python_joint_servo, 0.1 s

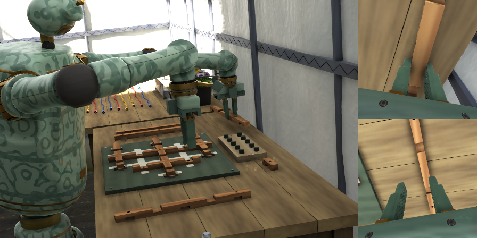R joints 116 48 -97 101 -117 111 -3, 522 -241 155, 0 0 -100, 33 -94 0, 37. L joints 99 49 -96 46 123 -98 -40, 609 507 40, 1 2 -100, 92 39 1, 21. Torso joints 235. Base. Camera 667 -1535 515, -12 97 -23, 99 10 -10
right.servo_j([2.029, 0.833, -1.694, 1.764, -2.037, 1.940, -0.048])
right.gripper.move(0.037)
left.servo_j([1.729, 0.860, -1.671, 0.809, 2.152, -1.717, -0.694])
left.gripper.move(0.021)
torso.move(0.235)
base.move(0.000, 0.000, 0.000)

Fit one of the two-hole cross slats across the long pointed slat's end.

left.servo_j([1.808, 0.984, -1.705, 1.120, 2.161, -1.767, -0.359])
left.gripper.move(0.000)
